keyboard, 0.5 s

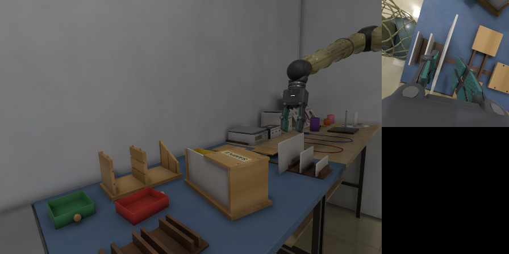R 386 150 788, -22 94 -26, -71 3 70, 41. Base. Camera 306, -1 16 99, 100 5 0

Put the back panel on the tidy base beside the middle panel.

> a1 s1 B -5 0 -2.3
